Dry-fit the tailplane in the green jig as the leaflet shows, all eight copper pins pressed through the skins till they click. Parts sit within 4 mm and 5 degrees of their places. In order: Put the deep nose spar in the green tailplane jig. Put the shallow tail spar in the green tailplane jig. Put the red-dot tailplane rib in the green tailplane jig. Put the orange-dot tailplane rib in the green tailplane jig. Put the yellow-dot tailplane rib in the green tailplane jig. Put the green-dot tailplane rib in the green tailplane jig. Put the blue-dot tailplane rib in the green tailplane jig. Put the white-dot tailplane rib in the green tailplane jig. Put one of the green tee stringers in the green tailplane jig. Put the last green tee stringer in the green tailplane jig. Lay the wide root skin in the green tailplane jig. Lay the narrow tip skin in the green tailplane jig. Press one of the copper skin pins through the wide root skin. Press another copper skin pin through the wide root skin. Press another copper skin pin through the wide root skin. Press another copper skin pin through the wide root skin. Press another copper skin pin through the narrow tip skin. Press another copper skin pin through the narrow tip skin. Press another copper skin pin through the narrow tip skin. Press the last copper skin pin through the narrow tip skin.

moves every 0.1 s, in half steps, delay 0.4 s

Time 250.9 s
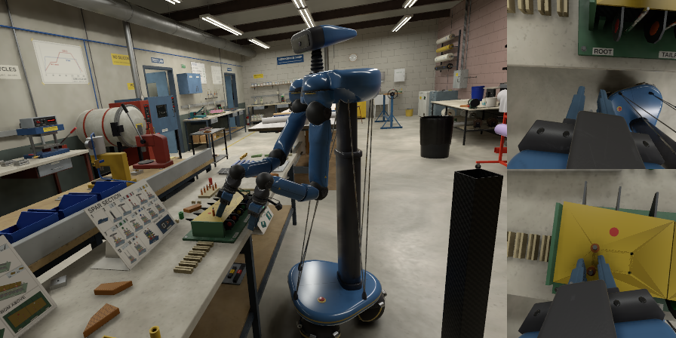C514 R444638591453588500499499600024e523587652 L484643560469594514540500592026e565617592

R487450563
R482468589
R479486604
R478502609
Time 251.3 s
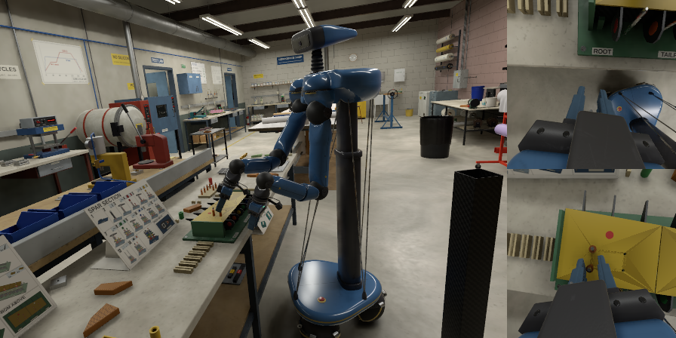C514 R444630592452588500499499600024e523587652 L484643560469594514540500592026e565617593

R478512609500502500500
R478516609
R479516607
R479514607
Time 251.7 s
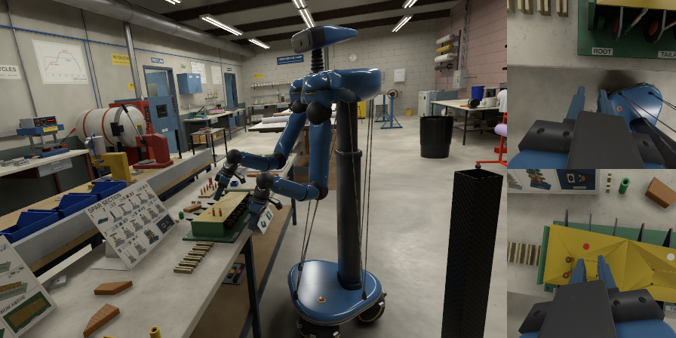C514 R440623610453588500498499600024e523595662 L484643560469594514540500592026e565617593

R478514609
R478516609
R478516609500500500500
R478514609
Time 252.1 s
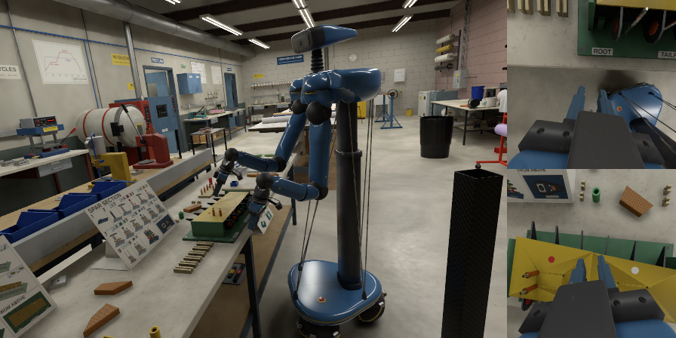C514 R435625634453588500499500600024e525602675 L484643560469594514540500592026e565617593

R478514609
R478514609
R479516610
R479516607
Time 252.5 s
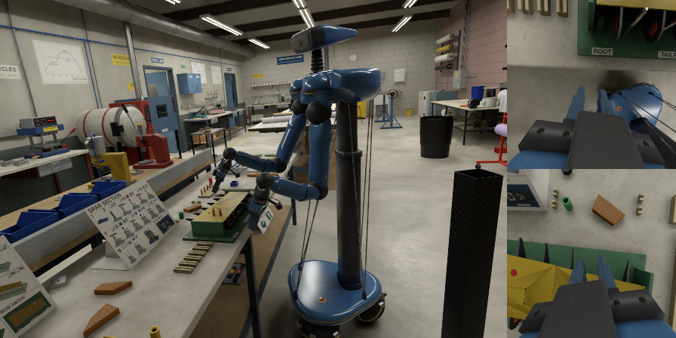C514 R430629658453588500499500600024e527606687 L484643560469594514540500592026e565617593

R479514607
R478512609500500500500
R478514609
R478514609
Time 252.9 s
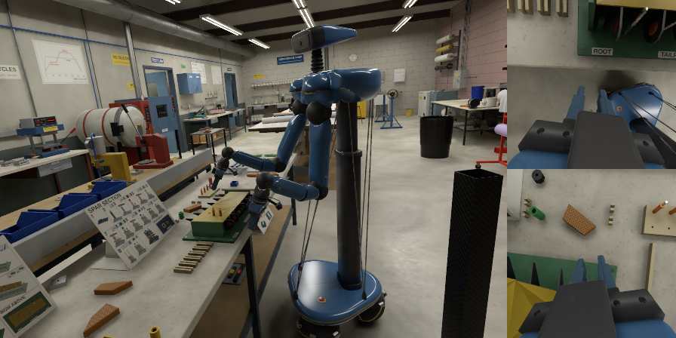C514 R425632682453588500499500600024e527608696 L484643560469594514540500592026e565617593

R479514607
R479514607
R479514607
R480512603
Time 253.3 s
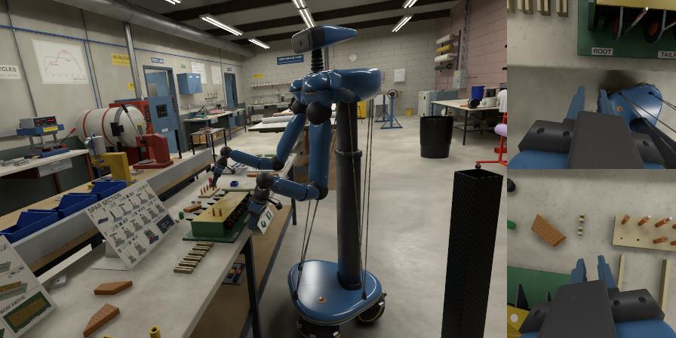C514 R421635706453588499499500600024e525607704 L484643560469594514540500592026e565617593

R481512594
R487510570
R492504547
R496500522
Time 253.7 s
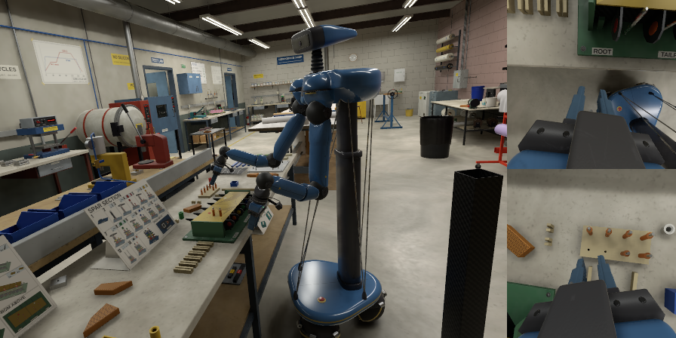C514 R416639729453588499499500600024e520603714 L484643560469594514540500592026e565617593

hold
hold
hold
hold
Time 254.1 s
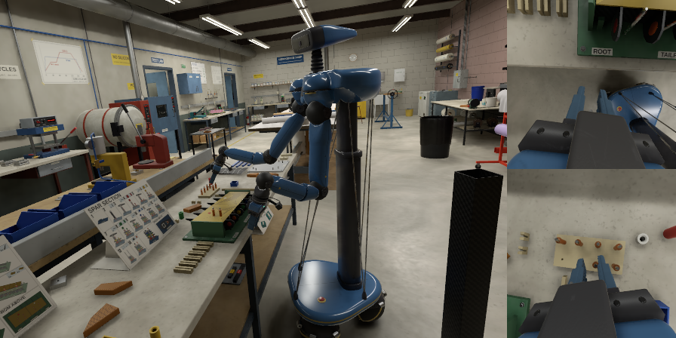C514 R413641746453588499499500600024e516599721 L484643560469594513540500592026e565617593

R500514497
R500530497
R500544497
R498548499
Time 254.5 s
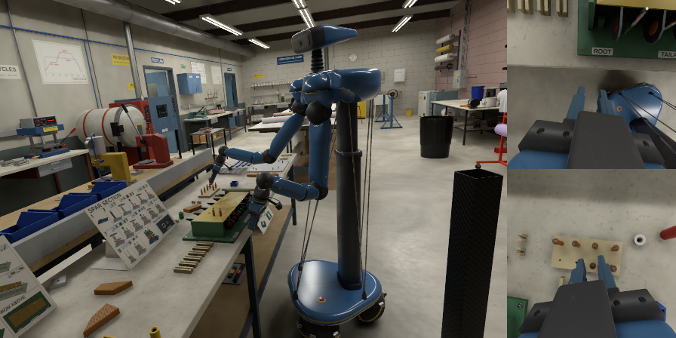C514 R412641746453588500499500600024e515599721 L484643560469594514540500592026e565617593

R500538500
R500520500
R500508500
R501502498
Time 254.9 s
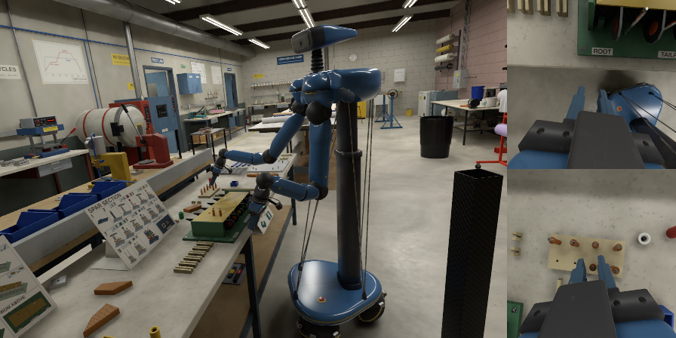C514 R412647746453588500499500600024e516599721 L484643560469594513540500592026e565617593

hold
hold
hold
R500500500500500500475
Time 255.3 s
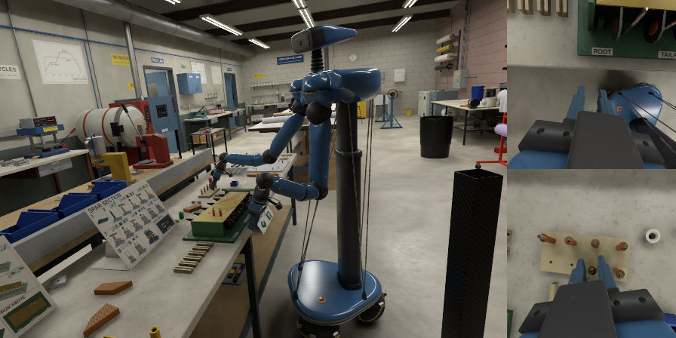C514 R412652746453588500499500600024e516599721 L484643560469594513540500592026e565617593

hold
hold
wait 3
R502496501
R502490501
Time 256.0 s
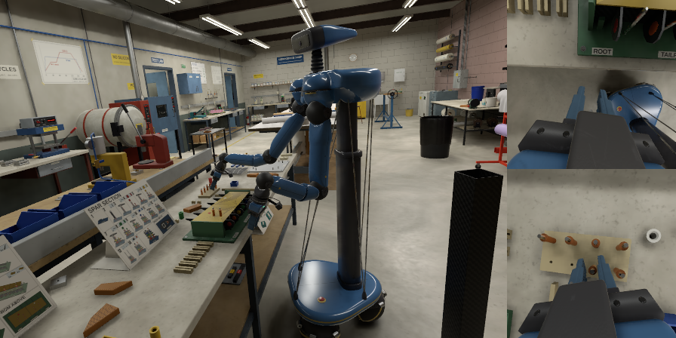C514 R412653746453588500499500600020e516599721 L484643560469594513540500592026e565617593

R500478500
R500462500
R501446496
R503436482
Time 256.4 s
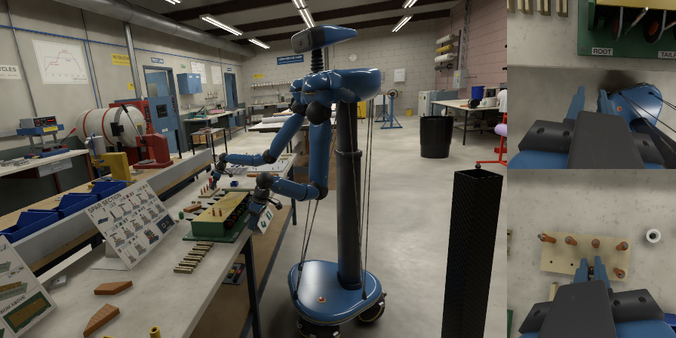C514 R412652746453588500499500600012e516599721 L484643560469594513540500592026e565617593

R509442459
R515458434
R518474413
R519484402
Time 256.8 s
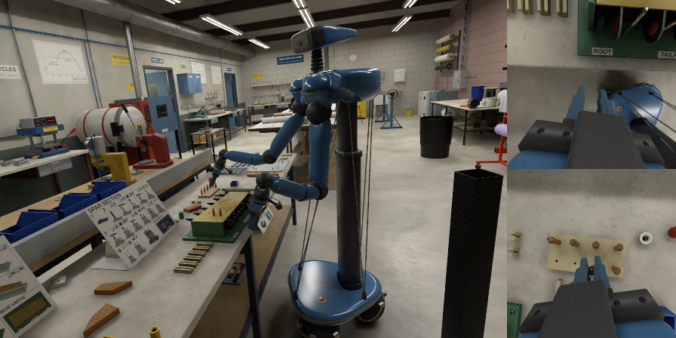C514 R412645745453588500499500600012e516599721 L484643560469594513540500592026e565617593

R520488397
R521490396
R521490396
R521490396
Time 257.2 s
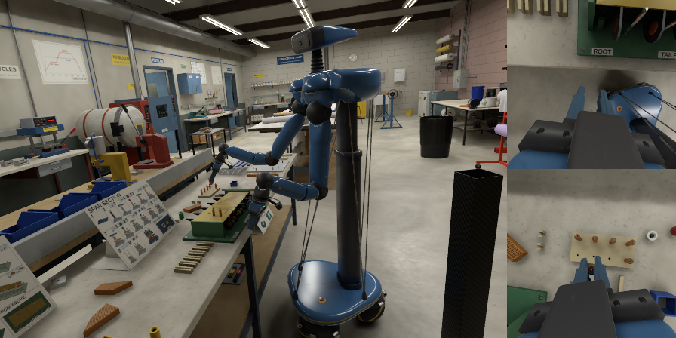C514 R415635732453588500499500600012e518602715 L484643560469594513540500592026e565617593

R521490396
R521490396
R521490396
R521490396
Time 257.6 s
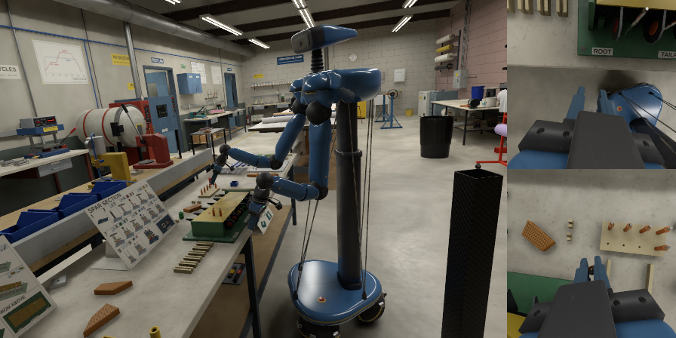C514 R420632709453588500499500600012e523606706 L484643560469594513540500592026e565617593

R521488396
R521488396
R521490396
R521490396
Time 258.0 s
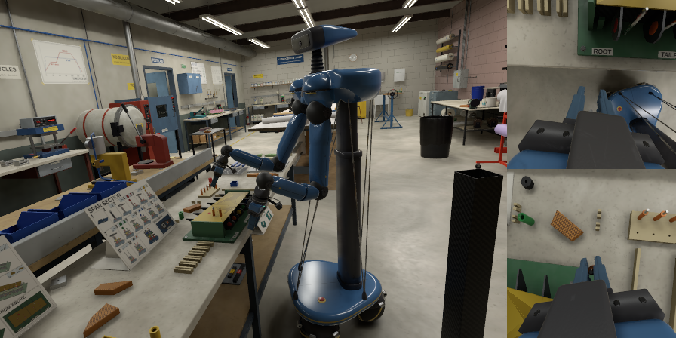C514 R424630686453588500499500600012e526607697 L484643560469594513540500592026e565617593

R521488396
R521488396
R521488396
R521488396
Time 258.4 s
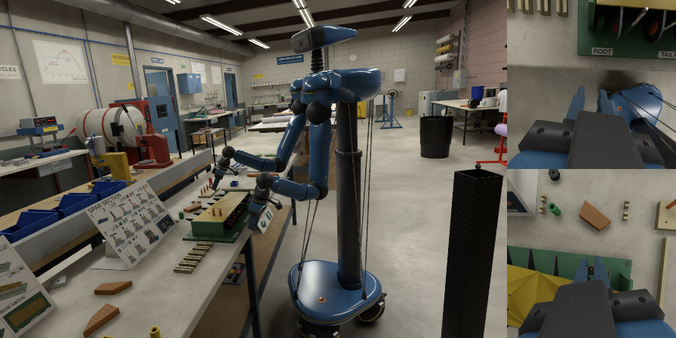C514 R429628663453588500499500600012e526606689 L484643560469594513540500592026e565617593

R521490396
R523490397
R520494407
R515504424499500502500
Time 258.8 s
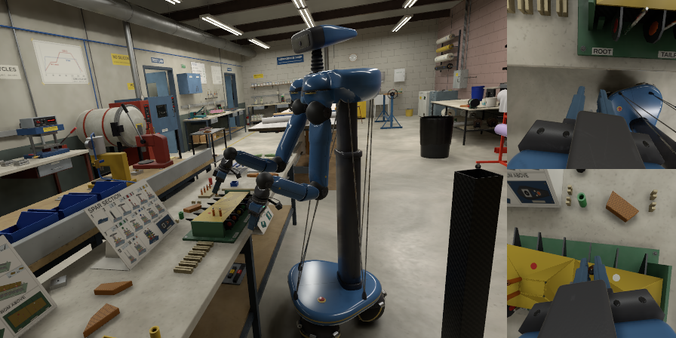C514 R434626640453588500499500600012e525603678 L484643560469594513540500592026e565617593

R511518446
R506528472
R503530490
R501524498
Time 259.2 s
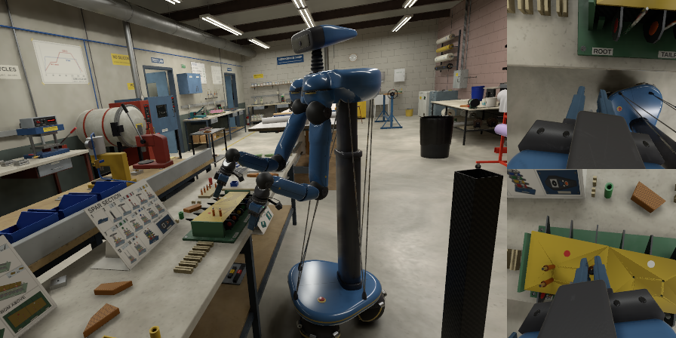C514 R438624618453588500499499600012e524597667 L484643560469594513540500592026e565617593

R502512501
R502504501
hold
hold
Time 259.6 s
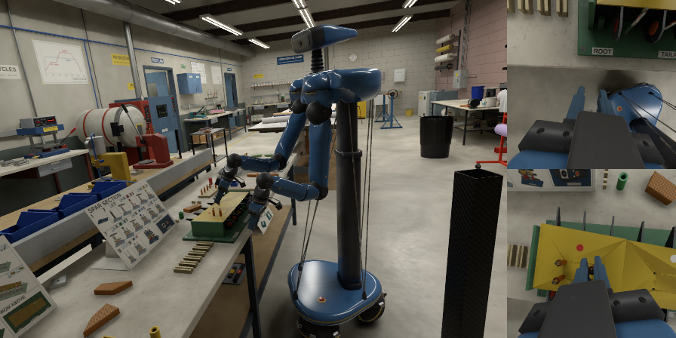C514 R440629610452588500499500600012e525596663 L484643560469594513540500592026e565617593

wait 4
R500504500498500499500
R498510499494500498500
R497518500493500500500
R500526500
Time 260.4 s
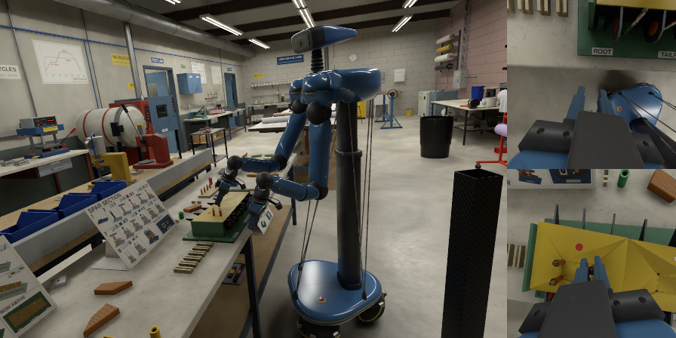C514 R440631610452588499499500600012e525596664 L484643560469594513540500592026e565617593

R502534501
R503544500
R504546501
hold
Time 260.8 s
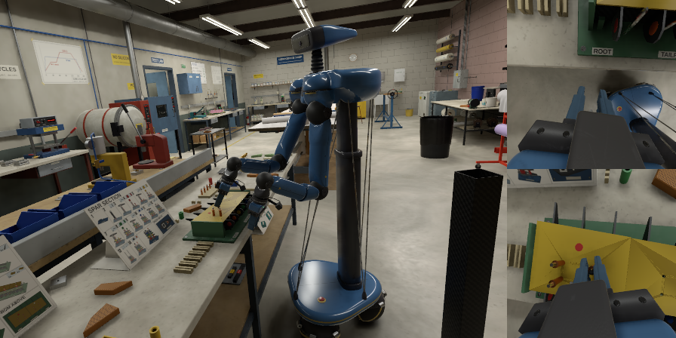C514 R440634610453588496499504600013e525597665 L484643560469594513540500592026e565617593

R503538502
hold
R503540502
hold
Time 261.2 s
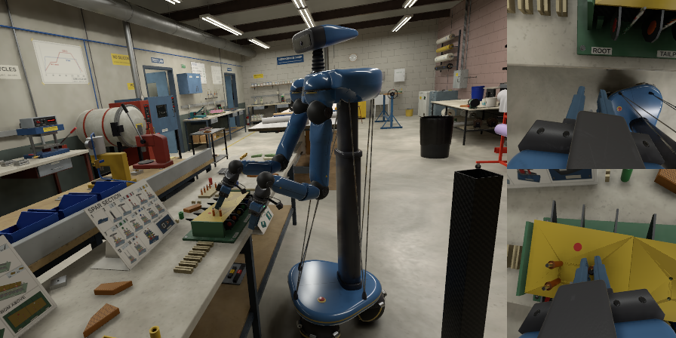C514 R440636610450587496499504600012e526598666 L485643560468594513540501592026e565617593

hold
hold
R497506500501500496512
R500508503
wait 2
R502500501501498498500
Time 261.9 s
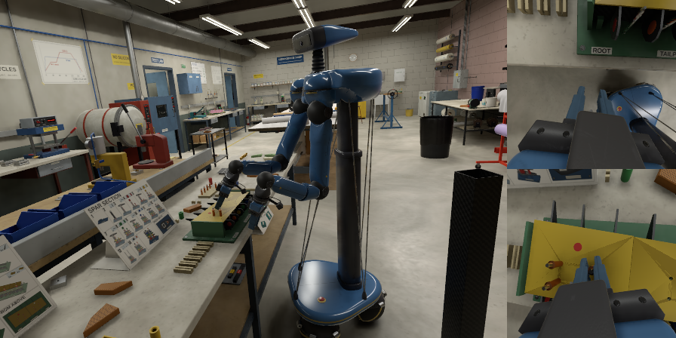C514 R440636610450587496499504600012e526598665 L485643560468594513540501592026e565617593

R500482500
R499464504
R499450512
R495450534
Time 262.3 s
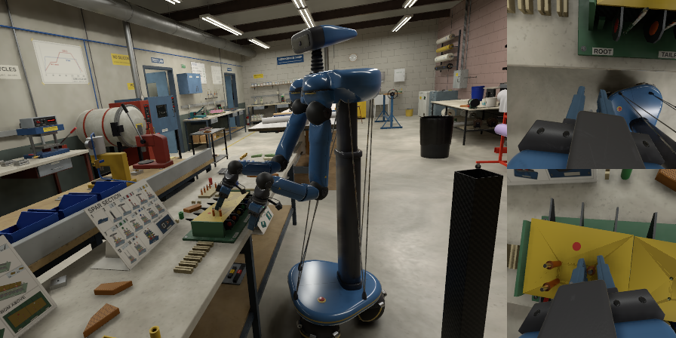C514 R440638610452588496499504600024e526598666 L484643560469594514540500592026e565617593

R491462558
R485482582
R482498599
R483508605501502498500
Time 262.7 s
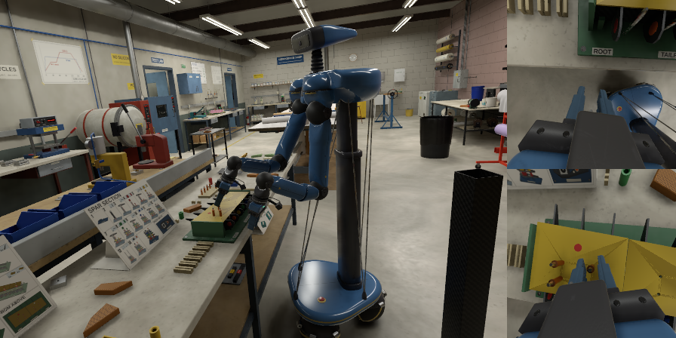C514 R439630611452588496498503600024e525597666 L484643560469594514540500592026e565617593

R483510605
R481512604
R483512602502500501500
R483512602
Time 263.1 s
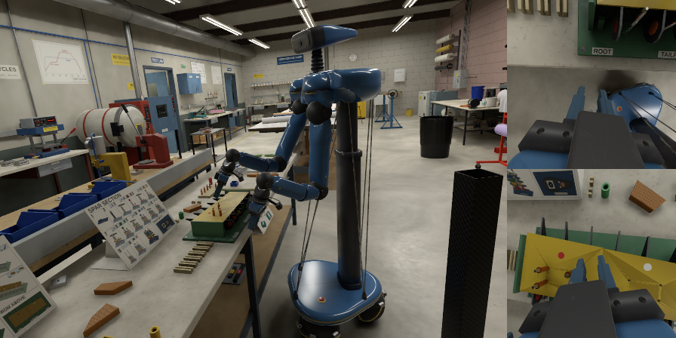C514 R437626628452588496498503600024e526602674 L484643560469594514540500592026e565617593

R483512602
R481512604
R483514605503500500500
R483512605
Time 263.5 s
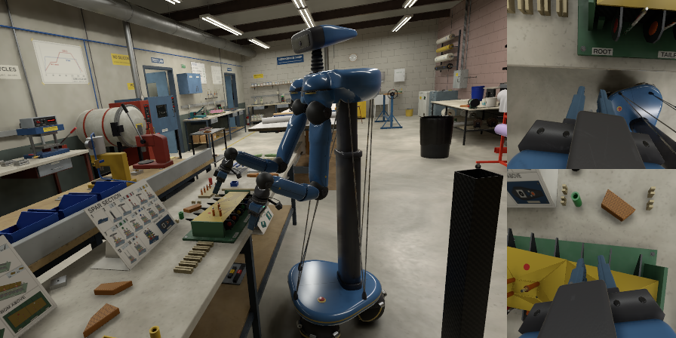C514 R433628651453588497499503600024e528606685 L484643560469594514540500592026e565617593

R483512602
R483512602
R484512603
R483512602
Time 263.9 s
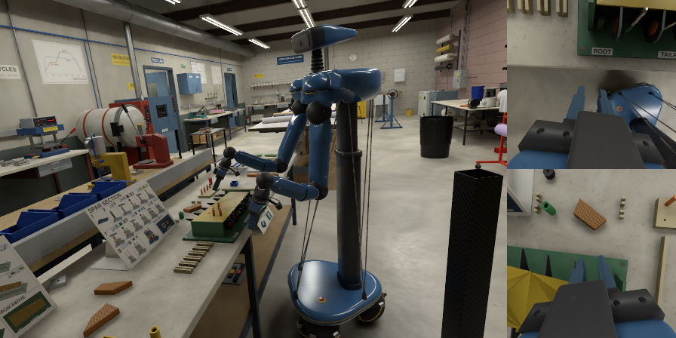C514 R429631674453588497499502600024e529608694 L484643560469594514540500592026e565617593

R483512605
R483512605503500500500
R481512604
R483510602
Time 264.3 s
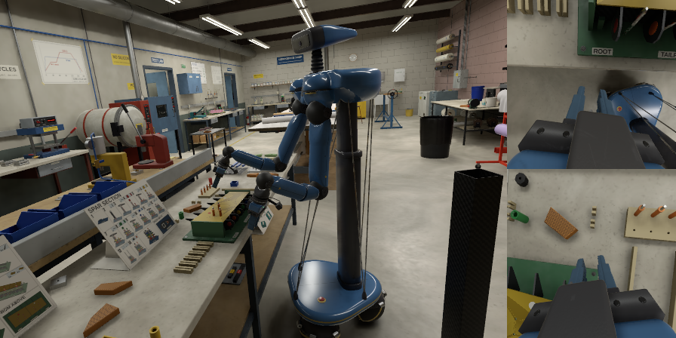C514 R425634696453588498499502600024e528608702 L484643560469594514540500592026e565617593

R484510603
R484510603
R483512602
R485512596
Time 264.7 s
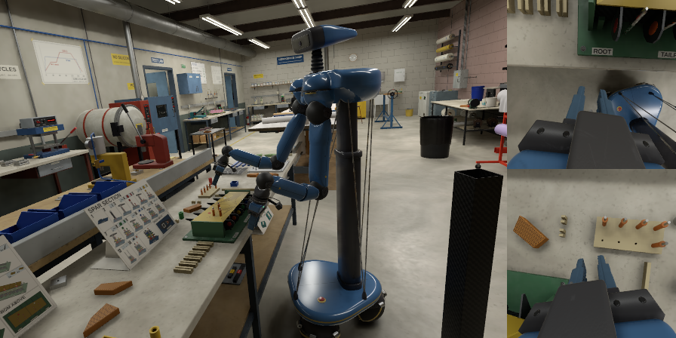C514 R421636719453588498498501600024e525607710 L484643560469594514540500592026e565617593

R486508585503502500500
R490506563
R494502538
R498500516
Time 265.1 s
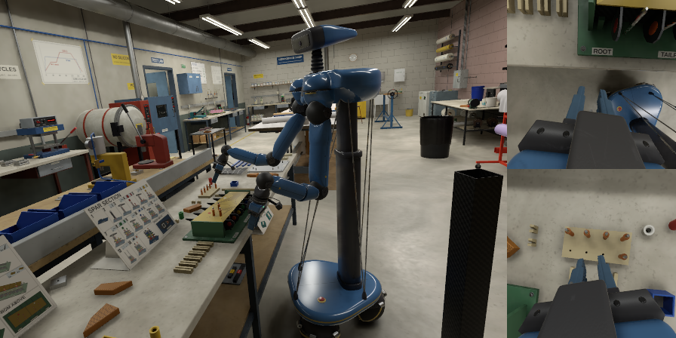C514 R417639742453588498498501600024e520602719 L484643560469594514540500592026e565617593

hold
hold
hold
R500500500
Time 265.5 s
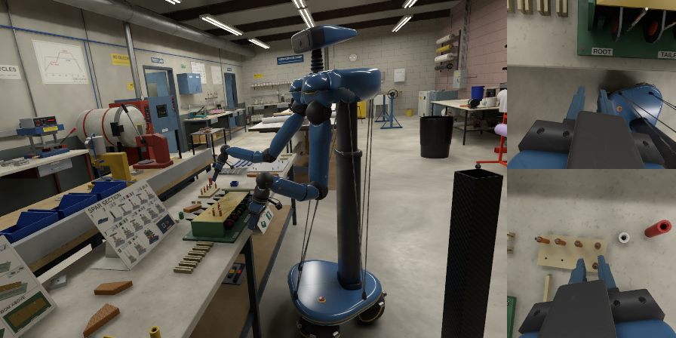C514 R415641756453588499499500600024e516598725 L484643560469594513540500592026e565617593

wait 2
R502514501
R503530500
R503544500
R500548500
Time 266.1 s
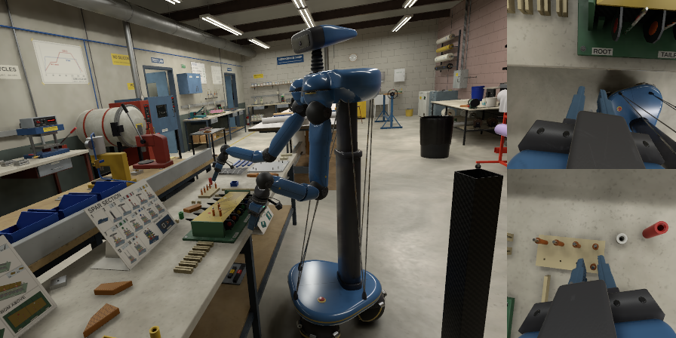C514 R415641757453588500499500600024e515598726 L484643560469594513540500592026e565617593

R500536500
R500520500
R500510500
hold
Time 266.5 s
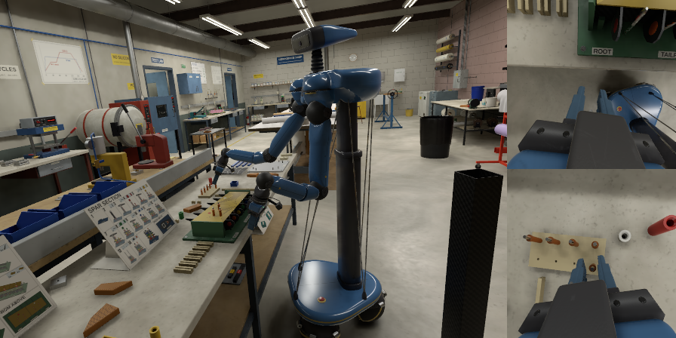C514 R415648757453588500499500600024e516598725 L484643560469594513540500592026e565617593

hold
hold
hold
R502498501500500500475
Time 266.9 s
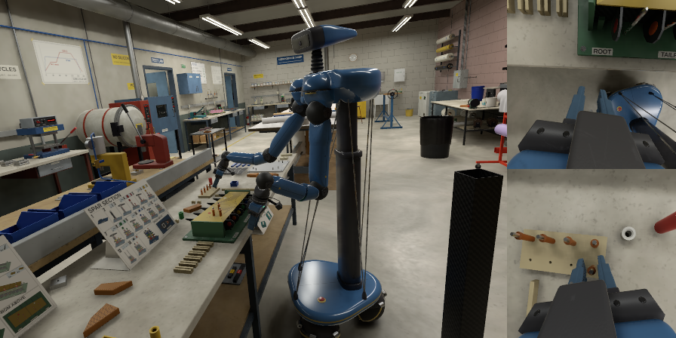C514 R415653757453588500499500600024e516598725 L484643560469594513540500592026e565617593

hold
hold
hold
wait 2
R500496500
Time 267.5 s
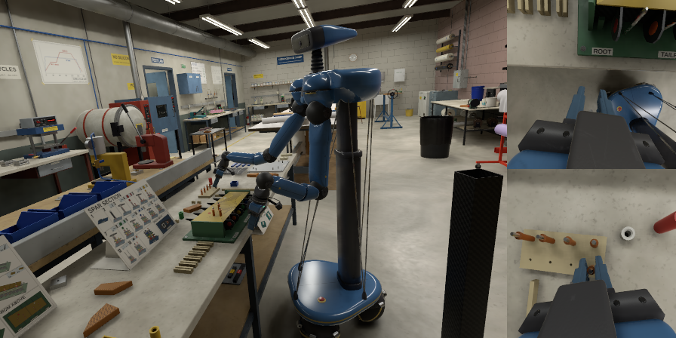C514 R415652757453588500499500600013e516598726 L484643560469594513540500592026e565617593

R500492500
R500478500
R501460498
R502446491
R505436481
